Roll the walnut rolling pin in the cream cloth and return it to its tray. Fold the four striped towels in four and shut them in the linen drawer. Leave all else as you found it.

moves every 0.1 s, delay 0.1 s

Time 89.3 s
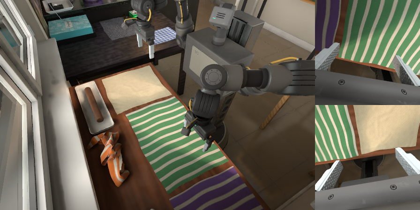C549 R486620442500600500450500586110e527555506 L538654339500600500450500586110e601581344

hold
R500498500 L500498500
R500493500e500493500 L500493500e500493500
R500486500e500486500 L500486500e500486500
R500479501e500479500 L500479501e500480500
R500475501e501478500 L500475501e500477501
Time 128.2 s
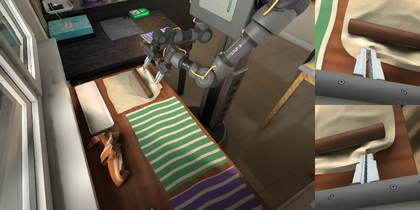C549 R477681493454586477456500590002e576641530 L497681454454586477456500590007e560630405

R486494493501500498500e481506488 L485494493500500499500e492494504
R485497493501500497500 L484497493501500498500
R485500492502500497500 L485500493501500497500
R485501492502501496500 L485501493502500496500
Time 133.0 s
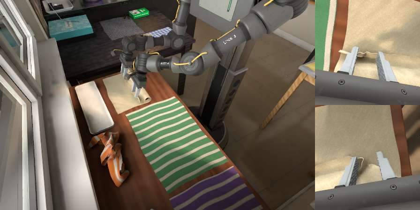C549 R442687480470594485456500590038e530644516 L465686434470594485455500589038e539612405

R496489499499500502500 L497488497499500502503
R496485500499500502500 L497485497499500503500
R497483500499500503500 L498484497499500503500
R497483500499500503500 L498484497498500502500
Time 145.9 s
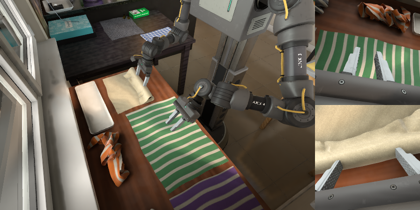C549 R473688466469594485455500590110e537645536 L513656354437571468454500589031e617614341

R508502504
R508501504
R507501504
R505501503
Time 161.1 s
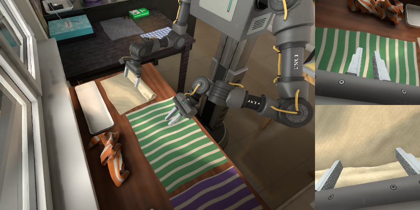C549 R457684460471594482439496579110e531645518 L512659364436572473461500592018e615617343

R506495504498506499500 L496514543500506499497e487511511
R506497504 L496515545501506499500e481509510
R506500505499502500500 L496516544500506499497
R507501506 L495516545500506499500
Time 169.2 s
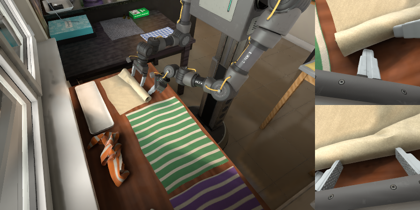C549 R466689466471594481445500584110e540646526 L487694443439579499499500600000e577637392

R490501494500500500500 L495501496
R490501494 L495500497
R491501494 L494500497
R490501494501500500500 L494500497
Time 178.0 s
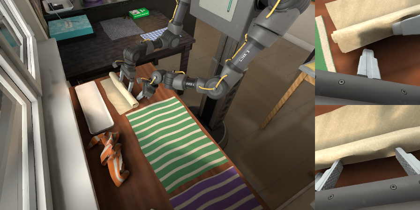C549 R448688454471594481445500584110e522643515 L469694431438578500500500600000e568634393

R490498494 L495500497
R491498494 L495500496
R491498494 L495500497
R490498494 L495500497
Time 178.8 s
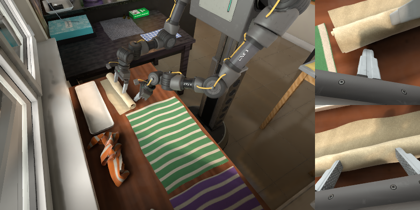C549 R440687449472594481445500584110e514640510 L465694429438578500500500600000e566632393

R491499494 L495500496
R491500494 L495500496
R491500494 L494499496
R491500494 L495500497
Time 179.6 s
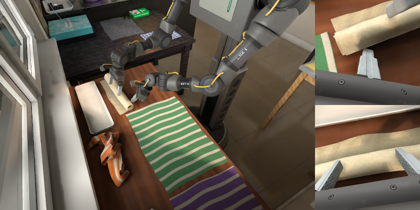C549 R432687444472594481445500584110e507636505 L461694426438578500500500600000e562630393

R495501496 L497499498
hold
R500496500
R500493500
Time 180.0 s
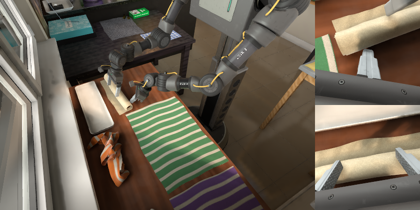C549 R431687443471594481445500584110e505634503 L460694425438578500500500600000e561630393

R500492500
R501492500
R504494503
R509497506
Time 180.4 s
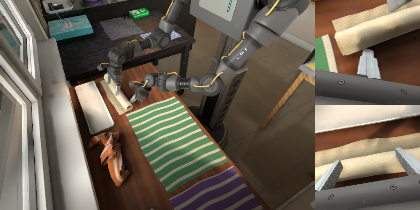C549 R431684443471594481445500584110e505634503 L460694425438578500500500600000e561630393

R511498507
R512499507
R511501507
R511503507
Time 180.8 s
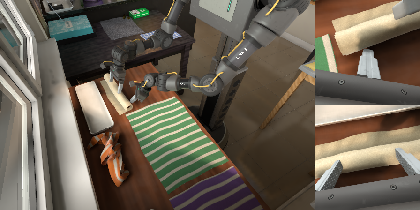C549 R435683446471594481445500584110e509637505 L460694425438578500500500600000e561630393

R511504507
R511504507
R507502505
hold
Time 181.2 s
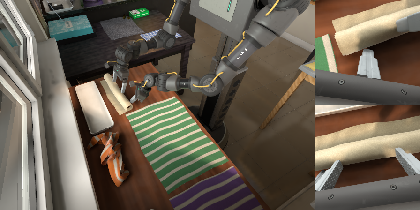C549 R439685448471594481445500584110e513639508 L460694425438578500500500600000e561630393

R500500500
hold
hold
R502504501500501500500 L501500500
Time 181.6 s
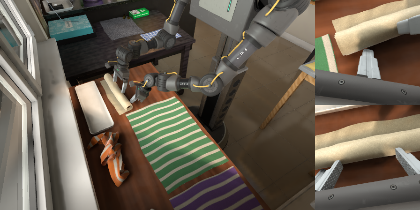C549 R440685448471594481445500584110e514639509 L460694425438578500500500600000e561630393

R504509502 L502500501
R503510502500501500500 L503501501500499499500
R500507500
R496503498 L499500499
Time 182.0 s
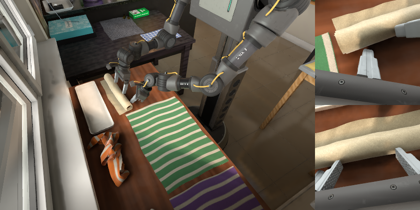C549 R441688449471594482446500584110e514640510 L460694426439579499499500600000e562630394

R493500495 L497500498
R491498494 L495499497
R490498493 L495500497
R490498494 L494500496
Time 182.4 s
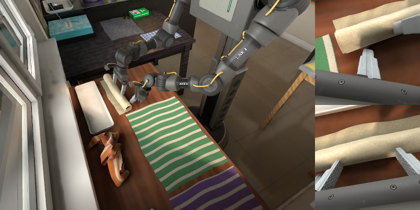C549 R438688447471594482446500584110e512638508 L459694425439579499499500600000e561629394

R490498494 L495500497
R491498494 L495500496
R490498494 L495500496
R490498493 L494500496
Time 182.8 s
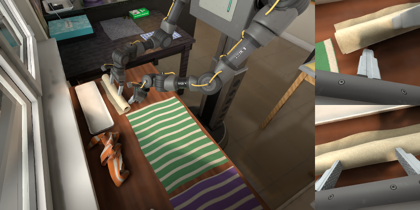C549 R434687445471594482446500584110e508636506 L457694423439579499499500600000e559628394

R490498493 L495500497
R490499494 L495500497
R490499494 L495499497
R490499494 L494500496
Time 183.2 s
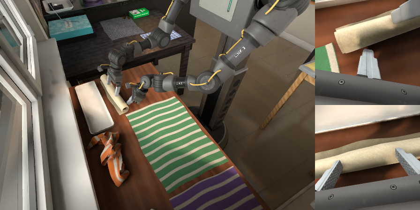C549 R430686442471594481446500584110e505634503 L455694422439579499499500600000e558627395

R490500493 L494500497
R489500493 L495500497
R490501494 L495500496
R491501494 L495500496
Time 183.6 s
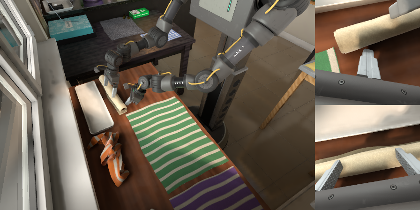C549 R426686440471594481446500584110e501631500 L453694421439579499499500600000e556626395

R491502494 L495500496
R490502494500500500500 L495500497
R491502495 L495500497
R494501496 L497500498
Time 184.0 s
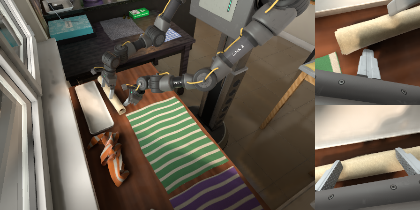C549 R422687437472594482446500584110e497628497 L451694419439579499499500600000e554625396

R498500498
R500497500
R501493500 L500499500
R501490500
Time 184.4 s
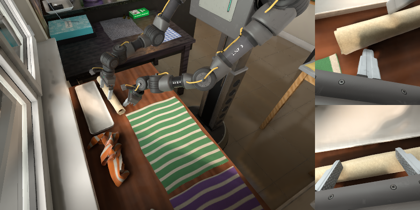C549 R421686437471594482446500584110e495626496 L450694419439579499499500600000e553624396

R500489500
R500490500
R500492500500500500497
R500495500501497500500
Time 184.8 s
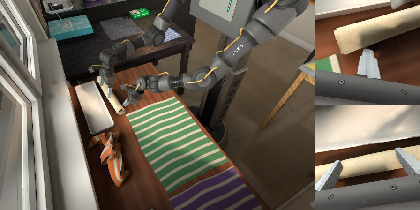C549 R421682437471594482446500584110e496627496 L450694419439579499499500600000e553624396

R500498500502493500494
R501499501503490501500
R501499501503488501497
R502499501504487501500
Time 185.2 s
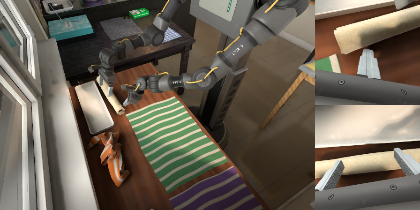C549 R421681437472594482438497578101e495626496 L450694419439579499499500600000e553624396

R502499501504486501497
R503500502504485501500
R502500502504484501497
R503500502505483501500
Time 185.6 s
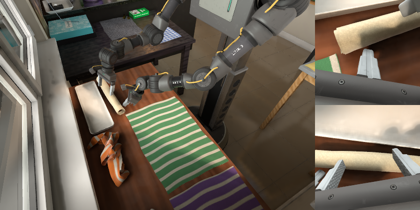C549 R422681437475595481424492564095e494626497 L450694419439579499499500600000e553624396

R503500502505482501497
R504500503505482501500
R503499503505482501497
R504499502505481501500
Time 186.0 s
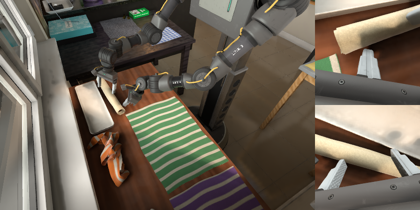C549 R423681438478596482410487542089e492624498 L450694419439579499499500600000e553624396

R504499502505481501497
R504500502505481501500
R503500503505481501497
R503500503505481501500
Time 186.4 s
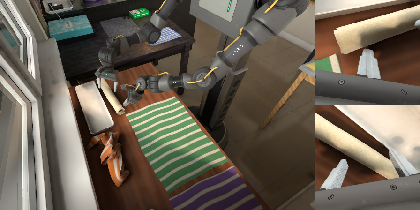C549 R425681439481597483403483516083e490623499 L450694419439579499499500600000e553624396

R503500502505482501497
R504500502505482501500
R504499502505482501497
R504500502505483501500
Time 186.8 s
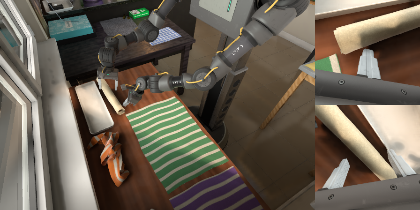C549 R426681440483597486402481489077e487621499 L450694419439579499499500600000e553624396

R503500502505484501497
R502500502504485501500
R502499502504485501497
R502500501504486500500
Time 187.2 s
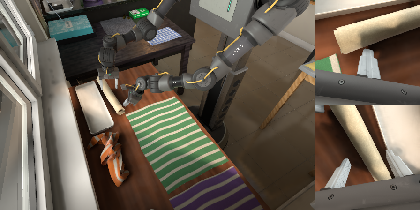C549 R427681441484598488408481467071e485619499 L450694419439579499499500600000e553624396

R502499500503487500497
R501499500503489501500
R501500501503491501500
R501500501502495500500
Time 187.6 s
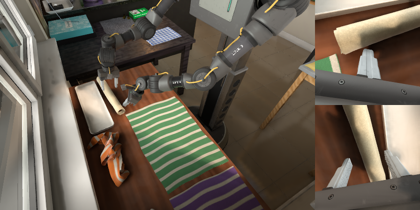C549 R428681441485598490415482450068e483617499 L450694419439579499499500600000e553624396

hold
hold
hold
R499502499499500502500
R499504499498499503497
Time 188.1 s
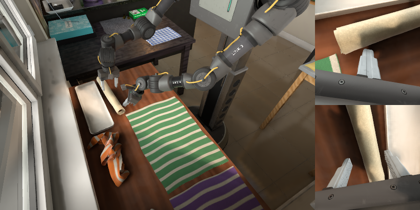C549 R428681441486599491417483448068e482616498 L450694419439579499499500600000e553624396

R498507499497499504500
R497509499497500504500
R496510498497500504500
R497510498498500503500
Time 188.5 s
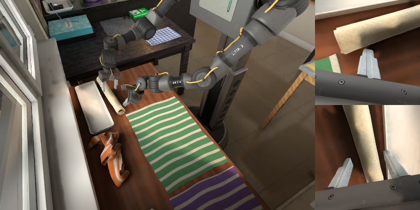C549 R427684441481597487418477448065e483618501 L450694419439579499499500600000e553624396

R497510499499500502500
R498511499
R498511498500500501497
R498511498
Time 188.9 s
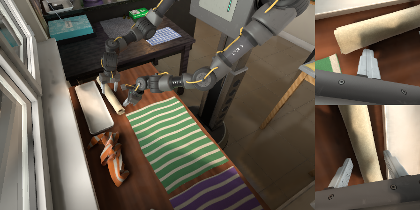C549 R426688440478597486419474448065e483619503 L450694419439579499499500600000e553624396

R497510498
R497509499
R498507499
R500504499
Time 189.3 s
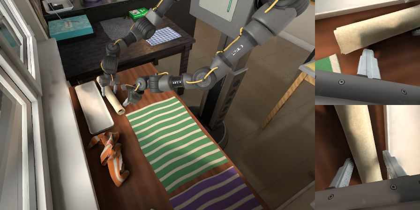C549 R424693439478597486419474448062e483618501 L450694419439579499499500600000e553624396

R500502500
hold
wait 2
R501500500500500500488
hold
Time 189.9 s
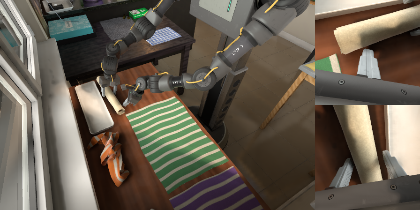C549 R424693439478597486419474448062e482617500 L450694419439579499499500600000e553624396

hold
hold
R500500500500500500490
hold
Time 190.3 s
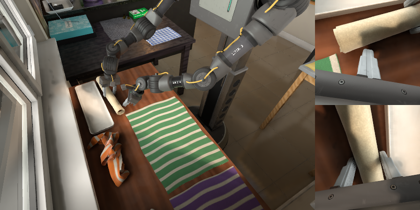C549 R425693439478597486419474448050e483618501 L450694419439579499499500600000e553624396

hold
hold
R500500500500500500490
R500500500500500500490
R500499500500500500490
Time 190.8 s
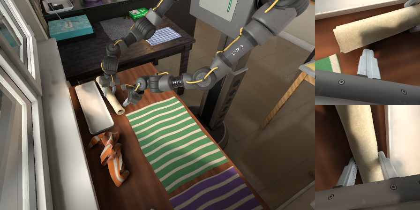C549 R425694439478597486419474448043e483617501 L450694419439579499499500600000e553624396

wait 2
R500500500 L503498500
L507496499
L511493498
R500499500 L513490498500501501500
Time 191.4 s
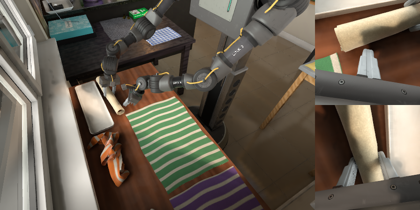C549 R424694439478597486419474448043e482617500 L451693419439579499499500600000e554625395

R500497499 L514487496
R499494499 L514486494
R499488499 L514485491500499500500
R498483499 L515482487500498500510e515503481
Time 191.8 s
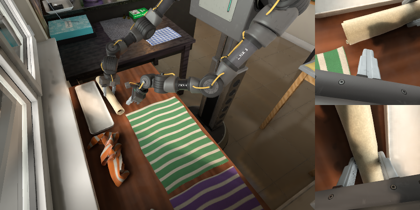C549 R424693439478597486419474448043e482617500 L456689417438578500500500600000e561628389

R498479498 L516479482500497501507
R498477498 L518476478500496501500
R498476497 L520474474500496501500
R498476497 L521472471500496501503
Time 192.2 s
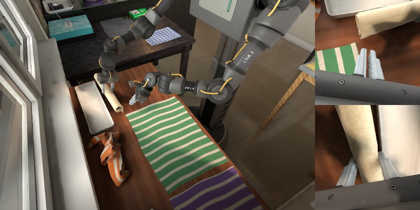C549 R423685439478597486419474448043e482616501 L463681411438578497496500600005e568630381

R497476497 L522471468500496501500
R497479497499500499500 L523471467500495500505
R495481495 L523472465500495500500
R494483494500501500500 L523473464500495501500e520504492
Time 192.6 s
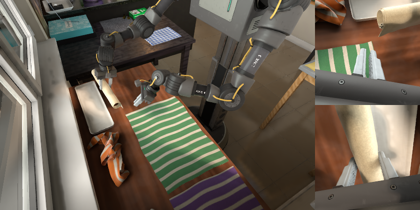C549 R423677438478597486419474448043e480615499 L470670400437577494491500600008e578632375

R492483492 L522476464500495501500
R490482490500501500500 L521478464500495501505
R489482488500501500500 L520481463500494500500
R487481486500502500500 L520482461500493500504
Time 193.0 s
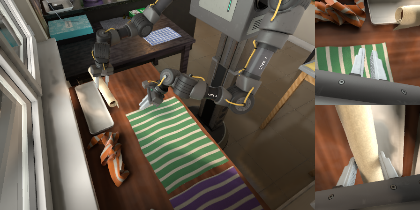C549 R419670434478597486418474449043e478610495 L481659384436576489483500599013e585634373

R486482485 L520483457500493500500e501502502
R485482485 L521484453500492500503e497498497
R485483485500501501500 L521484448500492499500e496491483
R486484484499502501500 L520484448500491499503e502481464
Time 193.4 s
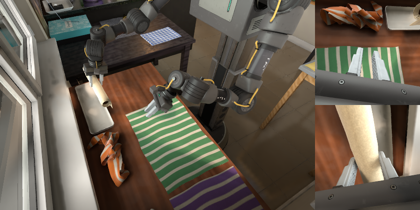C549 R414663429478597487417475450043e474601489 L489652367437576483474500597020e587635373

R487486486 L518486450500492499500e510472449
R488487487500501500500 L517487452500492499504e515469446
R489488488500501500500 L515489459501493500500e517469453
R491490490500502500500 L512490465501493500503e516472462
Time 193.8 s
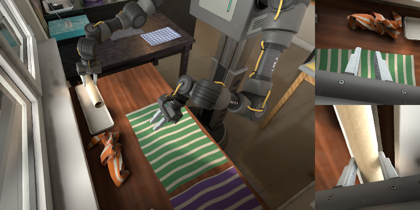C549 R408658423478597487416474452043e471591482 L496646347440576476463501593027e590625356

R494493494 L509493475500494500500e511478474
R496495497 L506495484500495500500e506486484
R498497499 L503498493500497500500e503494493
L501499497
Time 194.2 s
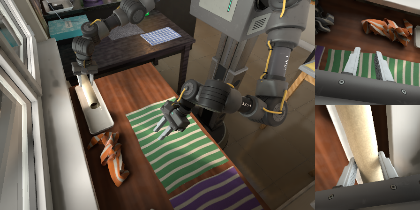C549 R405655420478597487415474453043e471583477 L500643336442576471455500590030e595617345

R500499500
hold
hold
R500499500
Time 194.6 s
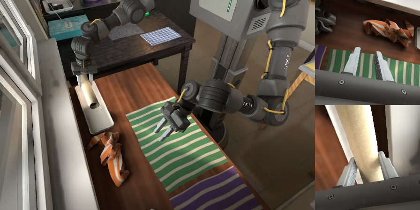C549 R405655420478597487415474453043e471582476 L500643335443576471454500589030e596616344

R500501500 L500501501
R500506500e500506499 L500507501e499507500
R500514500e499515500 L501515501e499516500
R500522500e500522500 L501523500e500523500
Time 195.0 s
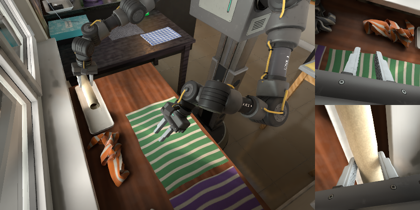C549 R405657420478597487415474453043e471583476 L500645335443576471454500589030e596617344

R499527500e501522498 L500527499e503525502
R500526500e501521498 L500527500e503525502
R501523500e500522499 L501524500e501524501
R501521500e500523500 L501522501e500523500
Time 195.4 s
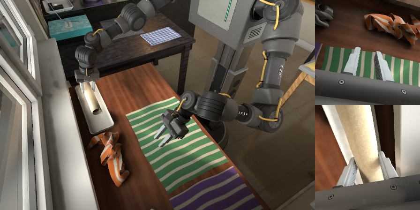C549 R405668420478597487415474453043e471591475 L500656335443576471454500589030e597627345

R500521501e500523501 L500522500e500522500
R499521500e500521500 L500522500e500522500
R500521500e500522500 L500522500e499522500
R501521500e500523500 L500522501e500522500
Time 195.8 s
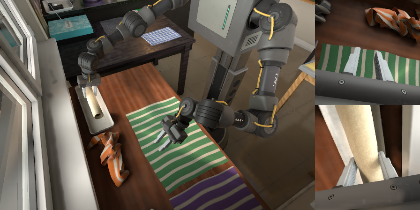C549 R405677420478597487415474453043e471601475 L500665335443576471454500589030e597636345

R500520500e500522501 L500521500e500521500
R500516500e499521501 L501517500e497519498
R500510500e498517502 L501510500e495514497
Re499509502
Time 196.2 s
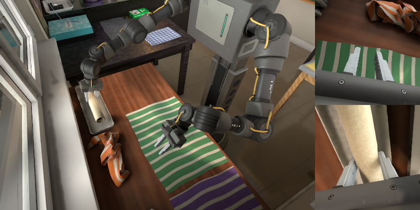C549 R405685419478597487415474453043e471609475 L501673335443576471454500589030e597644345

hold
hold
hold
hold
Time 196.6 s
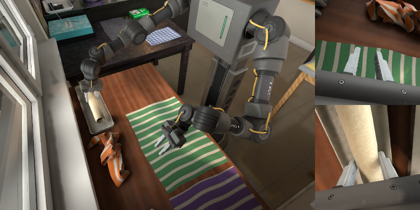C549 R405685420478597487415474453043e471612476 L501673335442576471454500589030e596646344

hold
hold
hold
hold
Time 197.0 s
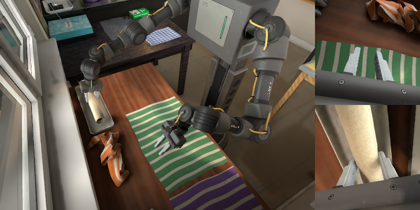C549 R405685420478597487415474453043e471612476 L500673335443576471454500589030e596646344

hold
hold
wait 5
R499499500499500502500
R498498499498500503500
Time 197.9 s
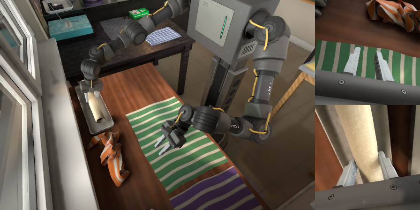C549 R405685420478597487415474453043e471612476 L500673335442576471454500589030e596646344

R496499498497500505500
R494497496497500505500
R493498496497501505500
R492497496497501506500
